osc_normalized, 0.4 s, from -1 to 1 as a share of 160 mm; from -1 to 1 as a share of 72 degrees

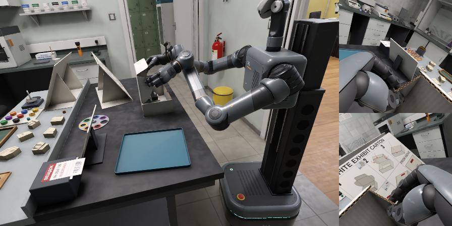R 698 -178 192, 71 52 -47, 59 -81 0, 0, tips 18 39 123, 24 55 125, 6 53 123, -13 56 120. L 645 48 188, 87 -13 -48, -14 -99 0, 0, tips 18 -39 123, 24 -55 124, 6 -53 123, -14 -42 57. Base. Camera 498 936 500, 6 -87 -48, -100 -2 -8

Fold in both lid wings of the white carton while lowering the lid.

[-0.102, 0.013, -0.051, 0.021, -0.030, -0.015, 1.00, 0.006, 0.003, -0.002, 0.001, -0.002, -0.002, 0.000, 0.010, 0.004, 0.000, 0.000, 0.000, -0.081, -0.052, -0.054, -0.008, -0.034, 0.012, 1.00, 0.000, 0.000, 0.000, 0.000, 0.000, 0.000, 0.000, 0.000, 0.000, 0.000, 0.000, 0.000, 0.000, 0.000, 0.000]
